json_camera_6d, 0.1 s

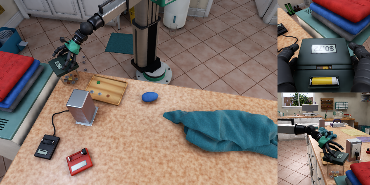R -455 -179 1078, -65 74 18, -60 -65 46, 116, tips 18 -66 147, 18 66 146, -18 73 144, -18 -73 144. Camera 949, -1 -57 -82
{"arm": {"position": [-0.455, -0.179, 1.078], "rotation": [-0.457, -0.193, -0.868, -0.604, -0.649, 0.462], "gripper": 0.116, "thumb": [0.018, -0.066, 0.147], "index": [0.018, 0.066, 0.146], "middle": [-0.018, 0.073, 0.144], "ring": [-0.018, -0.073, 0.144]}}

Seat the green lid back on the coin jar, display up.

{"arm": {"position": [-0.455, -0.167, 1.095], "rotation": [-0.457, -0.193, -0.868, -0.604, -0.649, 0.462], "gripper": 0.116, "thumb": [0.018, -0.066, 0.146], "index": [0.018, 0.066, 0.146], "middle": [-0.018, 0.023, 0.148], "ring": [-0.018, -0.024, 0.148]}}
